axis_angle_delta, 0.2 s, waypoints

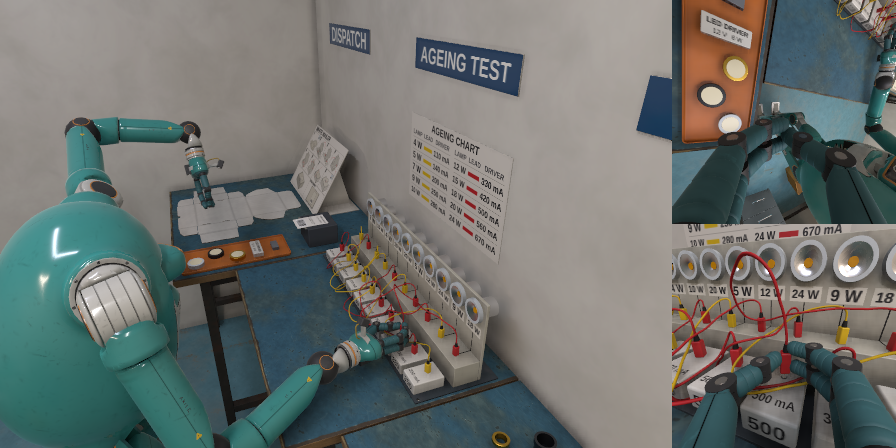R 620 -261 63, 99 9 -4, 10 -99 10, 6, tips 0 -10 144, 12 12 146, -12 13 146. L 360 395 230, -2 -51 -86, -3 -86 51, 0, tips 0 5 144, 12 -3 146, -12 -3 146. Base. Camera 36 -984 824, 44 78 -45, 86 -51 -3

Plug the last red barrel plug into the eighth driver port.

right position: -0.1 -0.1 -0.3; rotation: -0.10 0.94 -0.33 0.2; gripper: 0.0; thumb: 0.0 0.9 -0.4; index: 0.0 -0.7 -0.2; middle: 0.0 -0.8 -0.3
left position: 0.0 0.0 0.0; gripper: 0.0; thumb: 0.0 -0.1 0.0; index: 0.0 0.0 -0.1; middle: 0.0 0.0 -0.1
base: 0.0 0.0 0.0
